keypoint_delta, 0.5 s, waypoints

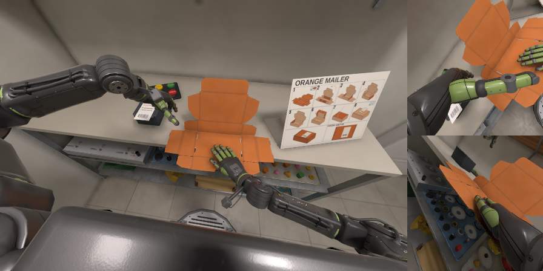R 87 596 250, -15 93 34, -42 -37 83, 29, tips 56 104 74, 26 143 97, 4 153 102, -18 144 98, -40 123 85. L -147 374 359, -5 99 -10, -51 -11 -85, 77, tips 118 2 55, 19 -109 123, 6 -70 124, -10 -40 66, -21 -39 60. Base. Head 8 54. Camera 1408, 0 80 59, 100 0 0

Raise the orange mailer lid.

R499515504503500490515517468t499500500i501493507m504474521r500498503l500500500 L490497505506503506500499499t500500500i502503501m501500500r500500500l500500500
